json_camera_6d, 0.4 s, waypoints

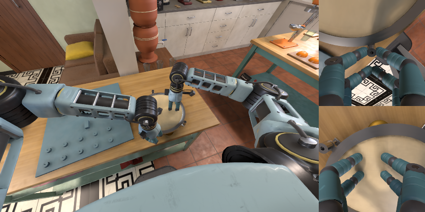R 79 -2 603, 0 58 81, -10 81 -58, 30, tips 19 -23 131, 19 23 131, -19 24 131, -19 -23 131. L -39 141 495, 0 58 82, 86 42 -29, 9, tips 19 12 130, 19 -13 130, -19 -5 127, -19 6 127. Base. Head -18 54. Camera 549, 0 -58 -81
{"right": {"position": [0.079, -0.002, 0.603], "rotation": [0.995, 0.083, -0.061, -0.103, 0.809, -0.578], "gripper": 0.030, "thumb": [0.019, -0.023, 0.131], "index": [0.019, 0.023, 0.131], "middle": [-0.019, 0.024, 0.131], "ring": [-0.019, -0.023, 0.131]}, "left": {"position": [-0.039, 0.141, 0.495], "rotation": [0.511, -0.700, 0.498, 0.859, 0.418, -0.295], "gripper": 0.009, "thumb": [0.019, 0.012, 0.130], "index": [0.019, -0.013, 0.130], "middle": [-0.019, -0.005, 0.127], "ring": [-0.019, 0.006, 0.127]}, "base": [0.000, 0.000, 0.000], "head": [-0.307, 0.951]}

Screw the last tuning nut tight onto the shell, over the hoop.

{"right": {"position": [0.079, 0.001, 0.607], "rotation": [0.995, 0.085, -0.059, -0.104, 0.810, -0.578], "gripper": 0.031, "thumb": [0.019, -0.024, 0.131], "index": [0.019, 0.024, 0.131], "middle": [-0.019, 0.024, 0.132], "ring": [-0.019, -0.023, 0.132]}, "left": {"position": [-0.048, 0.128, 0.505], "rotation": [1.000, -0.002, 0.001, 0.003, 0.815, -0.579], "gripper": 0.000, "thumb": [0.018, 0.000, 0.125], "index": [0.020, 0.006, 0.121], "middle": [-0.019, 0.006, 0.121], "ring": [-0.019, -0.006, 0.121]}, "base": [0.000, 0.000, 0.000], "head": [-0.306, 0.951]}
